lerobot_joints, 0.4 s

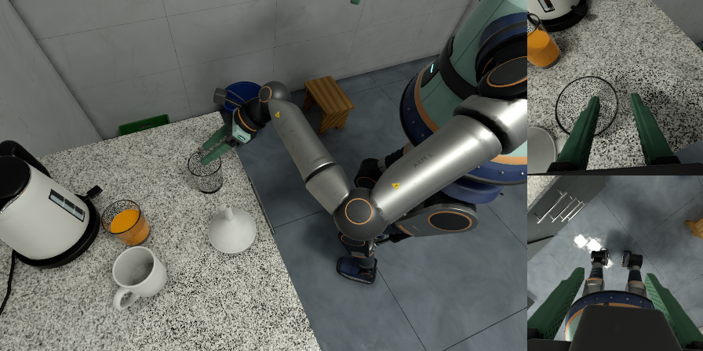R joints 132 5 -93 81 -49 97 -103, 346 31 380, 0 0 -100, 0 -100 0, 80. L joints 44 47 -49 100 19 -82 -115, 573 346 85, 61 35 -71, 44 -90 -6, 40. Torso joints 366. Camera 269 705 658, 22 -51 -83, -91 -40 1
{"right_j1.pos": 132.1, "right_j2.pos": 5.4, "right_j3.pos": -93.1, "right_j4.pos": 81.3, "right_j5.pos": -48.6, "right_j6.pos": 97.0, "right_j7.pos": -102.7, "right_grip.pos": 100, "left_j1.pos": 43.6, "left_j2.pos": 47.1, "left_j3.pos": -49.4, "left_j4.pos": 100.4, "left_j5.pos": 19.2, "left_j6.pos": -81.6, "left_j7.pos": -114.9, "left_grip.pos": 50, "t1.pos": 366.3}

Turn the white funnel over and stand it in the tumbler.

{"right_j1.pos": 132.1, "right_j2.pos": 5.4, "right_j3.pos": -93.2, "right_j4.pos": 81.3, "right_j5.pos": -48.7, "right_j6.pos": 97.0, "right_j7.pos": -102.7, "right_grip.pos": 100, "left_j1.pos": 37.3, "left_j2.pos": 55.5, "left_j3.pos": -49.6, "left_j4.pos": 118.8, "left_j5.pos": 10.6, "left_j6.pos": -88.8, "left_j7.pos": -104.9, "left_grip.pos": 50, "t1.pos": 366.3}
